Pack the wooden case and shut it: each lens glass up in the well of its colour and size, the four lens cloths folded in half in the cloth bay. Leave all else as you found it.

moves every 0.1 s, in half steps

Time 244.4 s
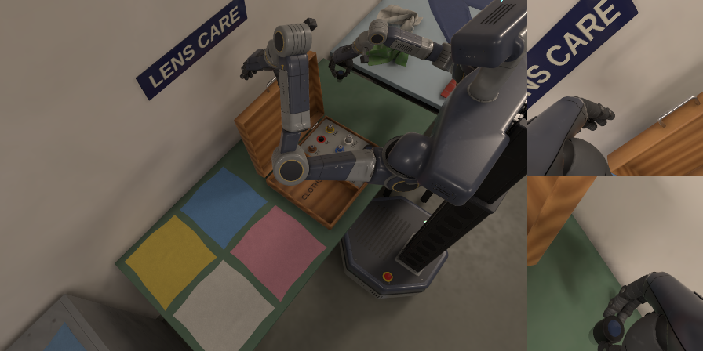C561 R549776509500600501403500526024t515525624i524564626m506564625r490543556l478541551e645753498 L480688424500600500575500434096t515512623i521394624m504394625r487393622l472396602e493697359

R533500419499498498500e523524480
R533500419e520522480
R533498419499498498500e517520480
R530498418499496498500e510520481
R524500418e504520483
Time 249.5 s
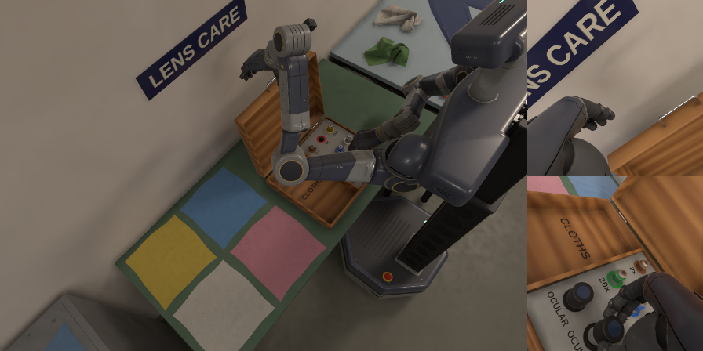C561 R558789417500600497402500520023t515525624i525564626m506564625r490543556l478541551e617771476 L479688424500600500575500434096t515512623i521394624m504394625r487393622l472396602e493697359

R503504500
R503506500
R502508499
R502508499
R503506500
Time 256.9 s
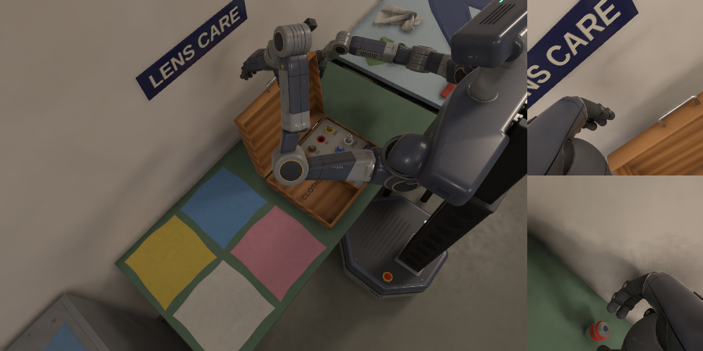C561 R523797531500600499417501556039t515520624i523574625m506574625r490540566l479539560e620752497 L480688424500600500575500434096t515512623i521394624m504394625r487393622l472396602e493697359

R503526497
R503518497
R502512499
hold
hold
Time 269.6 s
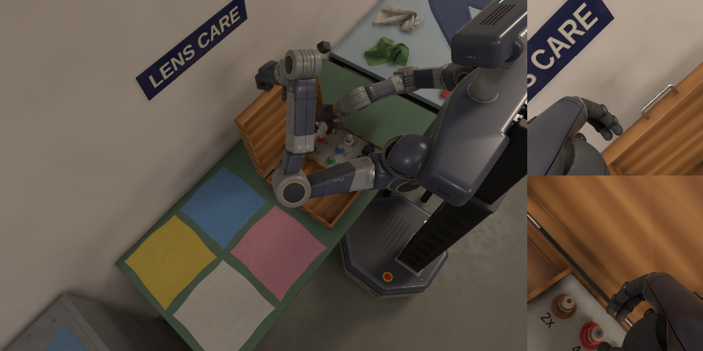C561 R524784447500600497410501544033t515523624i524571625m506571626r490540566l478539560e606761482 L486696420495600507562509422045t515484624i524425626m506422625r490460566l479461560e494704344

R505454485500490500500 L534546484507528505500t500498500i500504500m500505500e513540439
R509464474500482500500 L528548492503530503500t500498500m500503500e510546462
R511476464500476500500 L520550499500530503500i500503500e505556485
R511486458500470500500 L517554504497532500500t500491499i499505499m500505499r500500498l500500498e505558496
R513490454500468500500 L514554504496532498500t500498500i500501500m500501500r499500500l501500500e506554498
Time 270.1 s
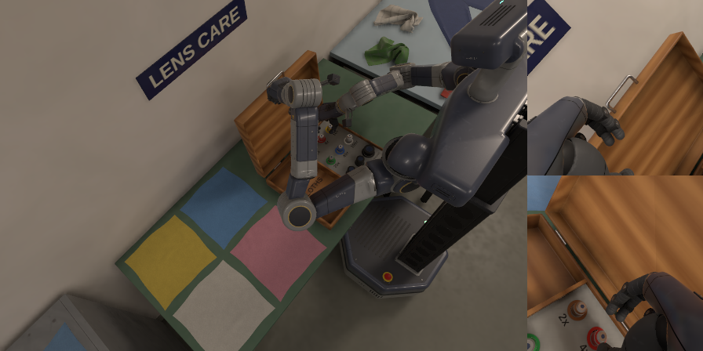C561 R526776441501600497405502530033t515523624i523571626m506571626r490540566l478539560e602758484 L492709418493599511541513410035t515479624i524430626m506429625r490460566l479461560e496717335

R513490451501468502500 L514552504497530500500i500498500r500500501e509548498
R513490451501470502500 L514552504497530500500r500500501l500500501
R513490454498470501500 L514552504496532501500m500499500
R513490454498468501500 L514554504496532501500
R513490454500468500500 L515554505497532500500
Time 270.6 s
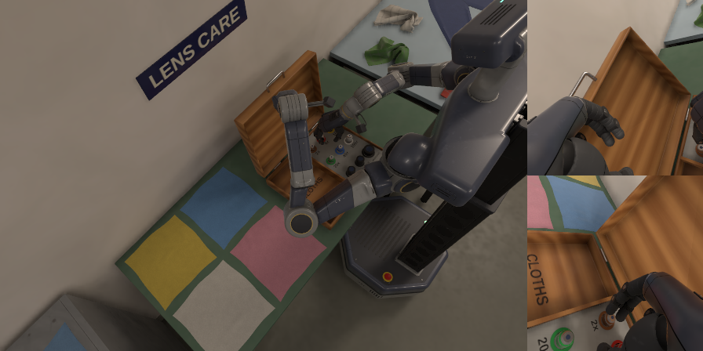C561 R529773426501600497400501497033t515523624i523571626m506571626r490540566l478539560e600756483 L496725419497600508509509401033t515477624i524429625m506429625r490460566l478461560e499730335

R513490454500470500500e482488500 L515552505497530500500
R513490454500470500500 L514552504496530501500
R515488453501468502500 L514552504496532501500
R515488453500468503500 L514552504497532500500e512530505
R513490451498468501500 L514554504497530500500e512528505
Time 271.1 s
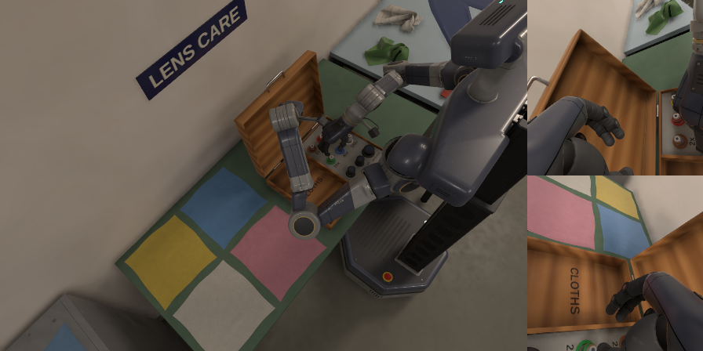C561 R532771413501600499405500468033t515523624i523571626m506571626r490540566l478539560e595753482 L499740420499600506479506402033t515477624i524429625m506429625r490460566l478461560e502741336

R513490454500470500500 L514554504496530501500e509524508
R513490454500470500500 L515552505496532501500
R513490454500470500500 L515552505497532500500
R513490454500470500500 L514550504497530500500
R513490457498470501500 L513548502496528501500
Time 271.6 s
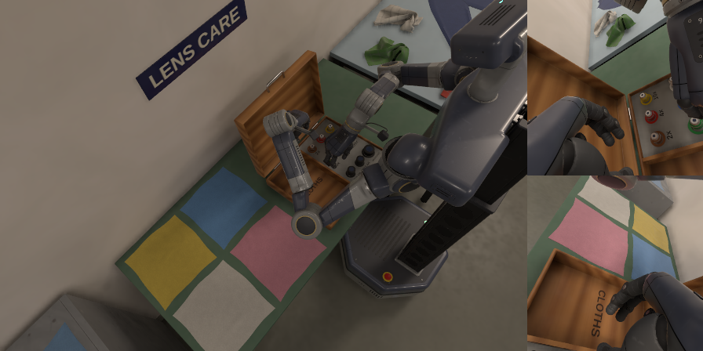C561 R534769402501600500417501444033t515523624i523571626m506571626r490540566l478539560e589750478 L502754421500600503454503411033t515477624i524429625m506429625r490460566l478461560e505748339

R511490461498474501500 L511544504496524501500
R509492468500478500500 L511536504497522500500
R509494474500482500500 L510528502500518500500
R509494479498486501500 L510522502498514501500
R508496485498490501500 L507516502498510501500e498498501
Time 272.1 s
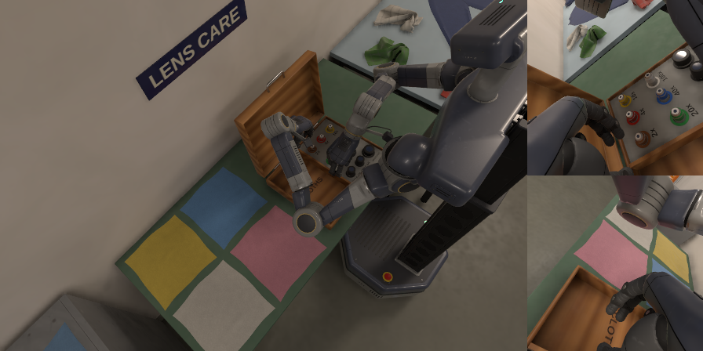C561 R536766392501600499432500427033t515523624i523571626m506571626r490540566l478539560e584748475 L504765422500600500436500423033t515477624i524429625m506429625r490460566l478461560e506751341

R503498492501494502500 L504510502500506500500
L503504500500502500500
hold
hold
R504498499
hold
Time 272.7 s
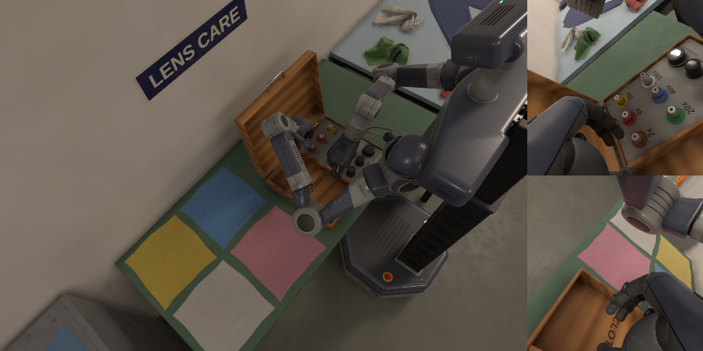C561 R536766391500600500434500425033t515523624i523571626m506571626r490540566l478539560e584748474 L504766422500600500434500425033t515477624i524429625m506429625r490460566l478461560e506751341

L506498500
L506496500
hold
hold
hold
B500502500
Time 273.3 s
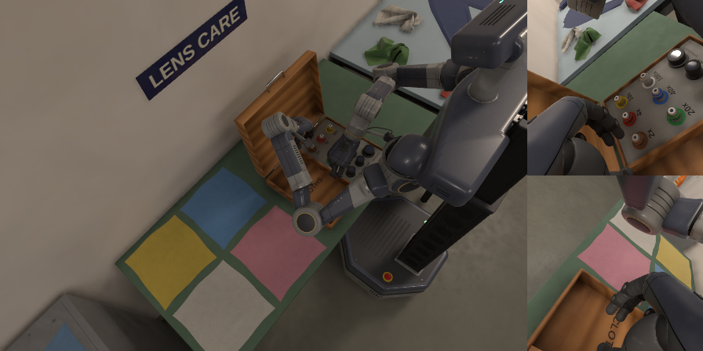C561 R536766391500600500434500425033t515523624i523571626m506571626r490540566l478539560e584748474 L505766422500600500434500425033t515477624i524429625m506429625r490460566l478461560e506751341

B498509500
B496519500
B495529500
B493537500
B491545500
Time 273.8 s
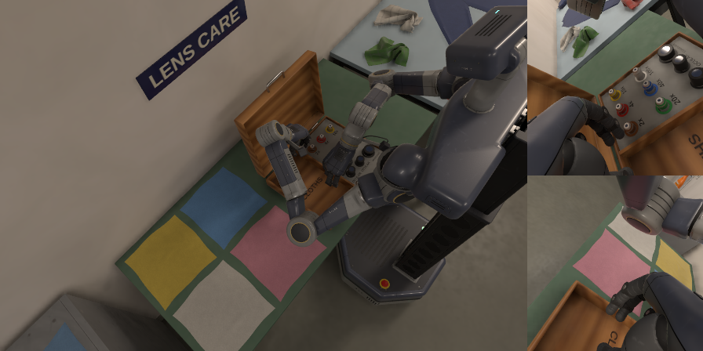C561 R531766381500600500434500425033t515523624i523571626m506571626r490540566l478539560e577748464 L499766412500600500434500425033t515477624i524429625m506429625r490460566l478461560e500751331

L500500497 B490551501
R502500499 B490556501
B489559500
B489561500
B489561500
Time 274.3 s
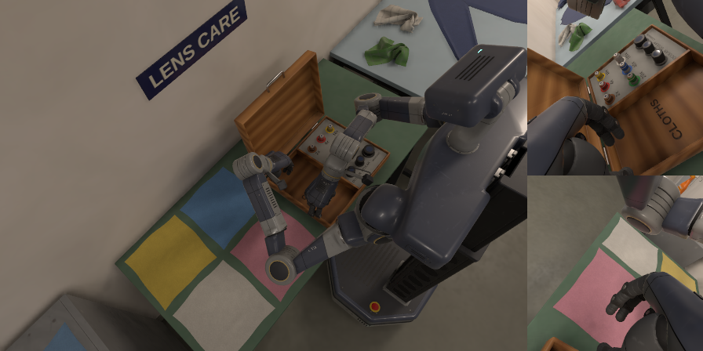C561 R514766354500600500434500425033t515523624i523571626m506571626r490540566l478539560e561748437 L482766385500600500434500425033t515477624i524429625m506429625r490460566l478461560e484751304

B489559500
B489556500
B490551501
B491544501
B493537500
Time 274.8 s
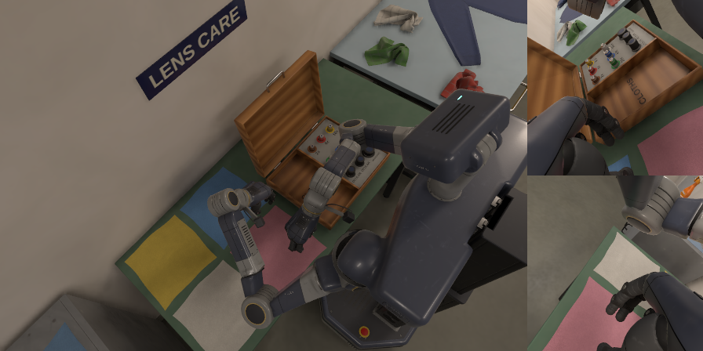C561 R499766327500600500434500425033t515523624i523571626m506571626r490540566l478539560e546748411 L467766359500600500434500425033t515477624i524429625m506429625r490460566l478461560e469751278

B495528500
B497519500
B498509500
hold
hold
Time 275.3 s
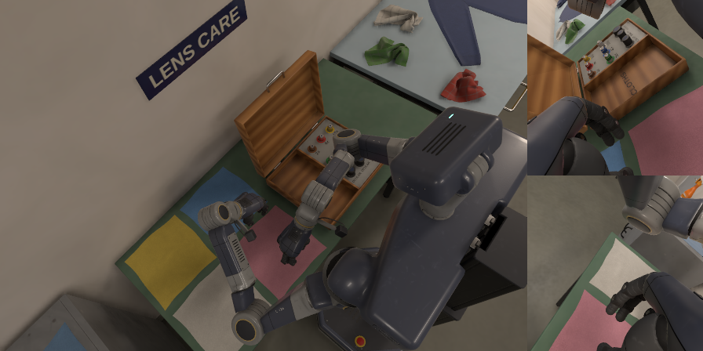C561 R494766320500600500434500425033t515523624i523571626m506571626r490540566l478539560e542748404 L462766351500600500434500425033t515477624i524429625m506429625r490460566l478461560e464751271

hold
hold
hold
hold
hold
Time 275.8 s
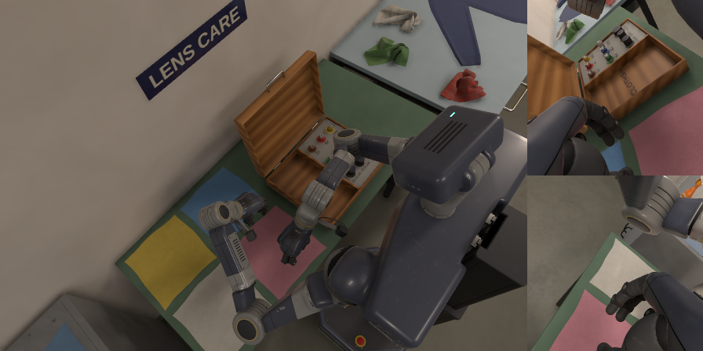C561 R494766320500600500434500425033t515523624i523571626m506571626r490540566l478539560e541748403 L462766351500600500434500425033t515477624i524429625m506429625r490460566l478461560e464751270

hold
R503504500 L503504500
R502512499 L500512500
R500522500 L500522500
R500530503 L498530501
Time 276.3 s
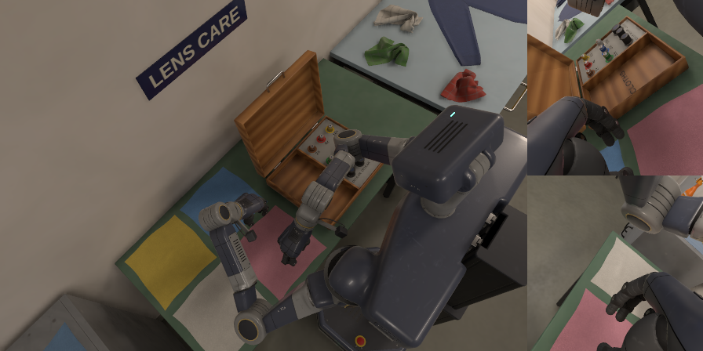C561 R494769320500600500434500425033t515523624i523571626m506571626r490540566l478539560e542749403 L462769351500600500434500425033t515477624i524429625m506429625r490460566l478461560e465752270

R500540503 L498540504
R498548504 L498548504
R498554504 L497554503
R497556503 L496556501
R497556503 L497556503e514516498
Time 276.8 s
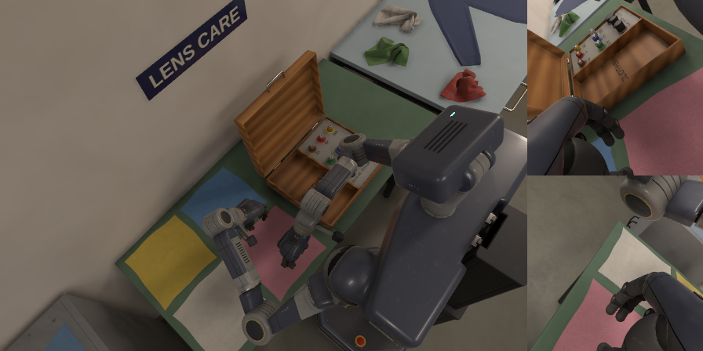C561 R493781321501600500434500425033t515523624i523571626m506571626r490540566l478539560e548757403 L461781352500600500434500425033t515477624i524429625m506429625r490460566l478461560e470758270

R500554503e523520502 L497556503e511512498
R501550502e520518501 L498550501
R500546503e520518499 L501546502
R501542502e519516497 L501540502
R503536500e516514497 L503536500
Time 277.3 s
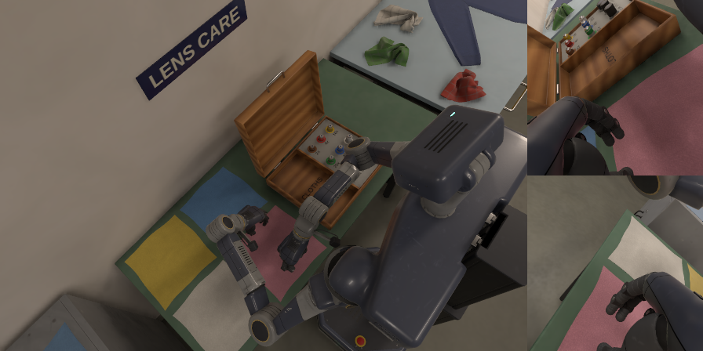C561 R492796321500600500434500425033t515523624i523571626m506571626r490540566l478539560e554762402 L460797353500600500434500425033t515477624i524429625m506429625r490460566l478461560e474762269

R503532500e511512498 L502532499
R503528500 L502526499
R503522500 L503520500
R503516500 L503516500
R503510500 L503512500
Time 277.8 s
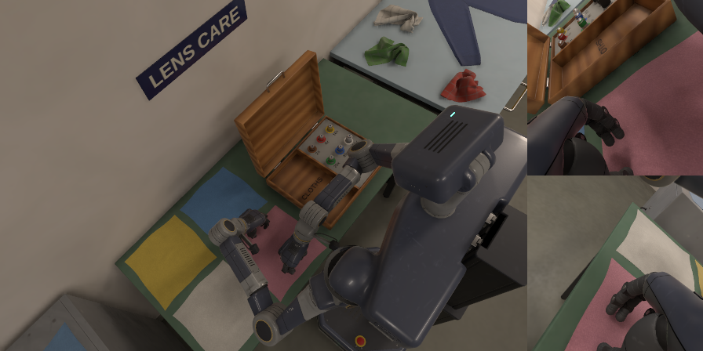C561 R492803321500600500434500425033t515523624i523571626m506571626r490540566l478539560e556764402 L460803353500600500434500425033t515477624i524429625m506429625r490460566l478461560e476764269

R502506499 L503506500
R502504499 L503502500
hold
hold
hold
L503500500
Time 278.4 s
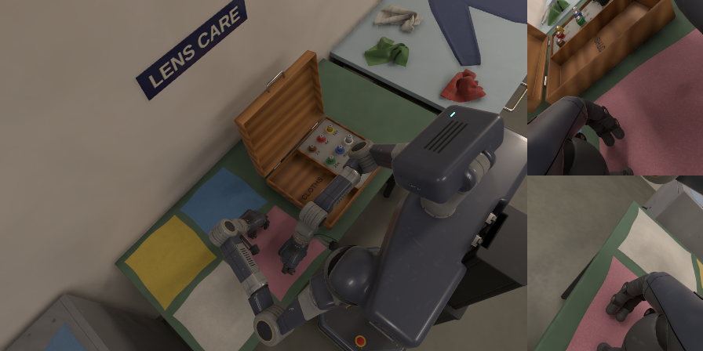C561 R492805321500600500434500425033t515523624i523571626m506571626r490540566l478539560e557765401 L460805353500600500434500425033t515477624i524429625m506429625r490460566l478461560e476765269

R503500500 L503502500
R503502500 L503502500498502501500
R501504502498500501500 L503502500
R501504502 L500502500
L500504500
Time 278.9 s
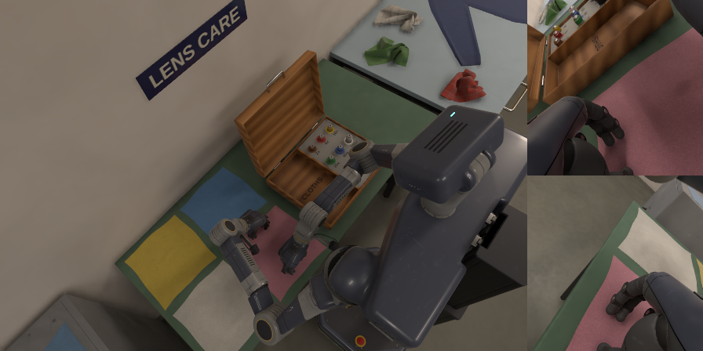C561 R492806321500600499434499425033t515523624i523571626m506571626r490540566l478539560e557765401 L460806353500600500433499426033t515477624i524429625m506429625r490460566l478461560e476765270

R503502500
Li500501500
hold
Rm501500500
hold
Rm501500499
Rt500503501i500495500m500495500 L502504499500500500500t500496500i500505500m500504500
R503502500t500504501i500494500 Lt500495500
Rt500504500 Li500506500m500505500
